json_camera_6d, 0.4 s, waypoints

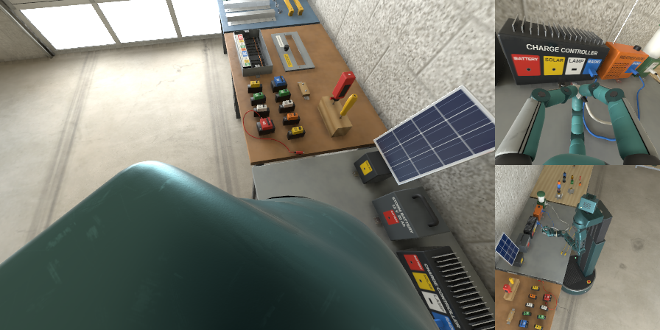R 450 383 532, 93 34 16, -31 93 -19, 5, tips 0 -9 150, 10 6 150, -10 6 150. Base. Head 41 64. Camera 720, 0 -44 -90
{"arm": {"position": [0.450, 0.383, 0.532], "rotation": [0.211, -0.127, -0.969, -0.308, 0.933, -0.189], "gripper": 0.005, "thumb": [0.000, -0.009, 0.150], "index": [0.010, 0.006, 0.150], "middle": [-0.010, 0.006, 0.150]}, "base": [0.000, 0.000, 0.000], "head": [0.723, 1.120]}

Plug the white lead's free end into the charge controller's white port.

{"arm": {"position": [0.475, 0.403, 0.538], "rotation": [0.086, -0.415, -0.906, -0.433, 0.803, -0.410], "gripper": 0.010, "thumb": [0.000, -0.002, 0.147], "index": [-0.021, -0.001, 0.128], "middle": [0.021, -0.002, 0.128]}, "base": [0.000, 0.000, 0.000], "head": [0.722, 1.120]}
